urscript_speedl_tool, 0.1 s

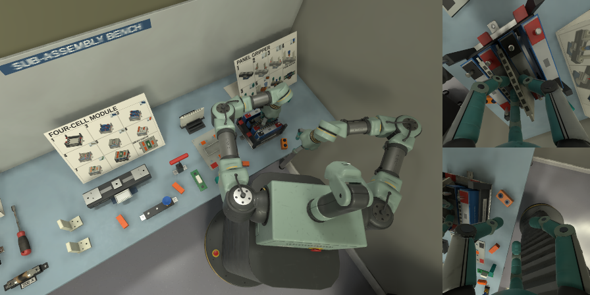R 481 1047 490, -5 98 18, 24 19 -95, 52, tips 0 -34 147, 29 17 146, -29 17 146. L 335 1099 651, -4 100 5, -52 -6 85, 22, tips 0 13 148, 12 -15 148, -19 -15 150. Base. Camera 1218, 9 91 40, 99 -10 0

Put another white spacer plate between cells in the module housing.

speedl(in_tool([0.000, 0.000, 0.000, 0.00, 0.00, 0.00]), a=5) # right
rq_move(162) # right
set_thumb([0.000, 0.000, 0.000]) # right
set_index([0.000, 0.000, 0.000]) # right
set_middle([0.000, 0.000, 0.000]) # right
speedl(in_tool([-0.012, -0.009, -0.004, 0.00, -0.47, -0.03]), a=5) # left
rq_move(187) # left
set_thumb([0.000, 0.117, -0.009]) # left
set_index([0.078, -0.009, -0.011]) # left
set_middle([-0.053, -0.008, -0.011]) # left
set_base([0.000, 0.000, 0.00])
